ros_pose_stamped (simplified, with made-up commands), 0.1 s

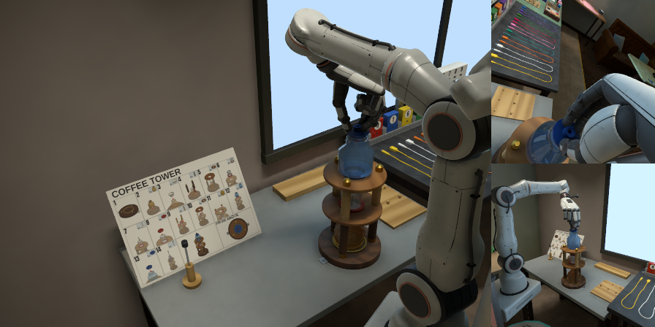R 387 -252 430, -1 -1 -100, -64 -77 1, 19, tips 21 46 177, 34 86 178, 9 86 177, -15 61 80, -31 60 72. Base. Camera -84 663 935, 59 -62 -52, -75 -66 -7
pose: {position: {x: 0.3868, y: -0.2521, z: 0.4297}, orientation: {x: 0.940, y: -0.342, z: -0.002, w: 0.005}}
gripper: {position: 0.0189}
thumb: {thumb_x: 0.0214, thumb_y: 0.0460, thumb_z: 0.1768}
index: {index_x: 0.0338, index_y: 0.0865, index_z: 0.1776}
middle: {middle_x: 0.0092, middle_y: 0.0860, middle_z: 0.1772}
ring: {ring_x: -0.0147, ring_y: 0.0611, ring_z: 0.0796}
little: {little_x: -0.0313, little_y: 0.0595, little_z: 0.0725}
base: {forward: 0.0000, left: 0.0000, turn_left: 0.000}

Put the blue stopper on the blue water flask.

pose: {position: {x: 0.3868, y: -0.2520, z: 0.4257}, orientation: {x: 0.940, y: -0.342, z: -0.001, w: 0.005}}
gripper: {position: 0.0042}
thumb: {thumb_x: 0.0223, thumb_y: 0.0602, thumb_z: 0.1729}
index: {index_x: 0.0328, index_y: 0.0822, index_z: 0.1763}
middle: {middle_x: 0.0088, middle_y: 0.0810, middle_z: 0.1757}
ring: {ring_x: -0.0151, ring_y: 0.0616, ring_z: 0.0791}
little: {little_x: -0.0307, little_y: 0.0594, little_z: 0.0725}
